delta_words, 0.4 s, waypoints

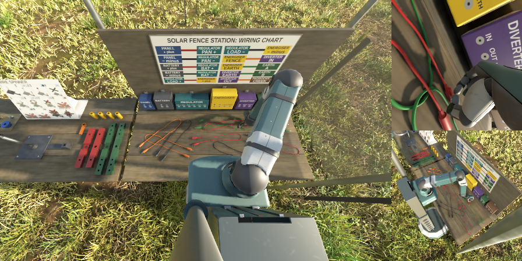R 408 889 524, 40 91 2, -4 0 100, 0, tips 18 35 105, 19 53 107, 6 43 73. Base. Head 0 64. Camera 899, 0 90 44, 100 0 0

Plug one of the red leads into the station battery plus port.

R down 1 tipaway 0 open 6t499494503i499506502m500500501 B500500500
